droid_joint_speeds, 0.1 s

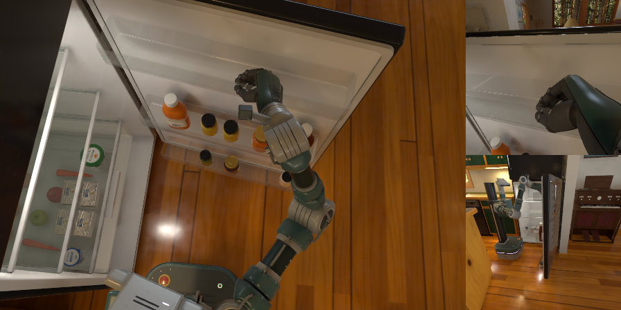R joints 83 34 -21 98 -123 94 -118, 597 -139 1022, 35 62 -70, 94 -25 25, 0, tips 16 40 124, 21 54 125, 5 53 126, -12 53 121, -27 53 110. Torso joints 350. Camera 169 -165 1827, 30 3 -95, 9 -100 0

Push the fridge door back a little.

[0.00, 0.00, 0.00, 0.00, 0.00, 0.00, 0.00, 1.00, -0.003, -0.030, 0.009, -0.002, 0.011, 0.008, 0.000, 0.000, 0.000, 0.000, 0.000, 0.000, 0.000, 0.000, 0.000, 0.000]
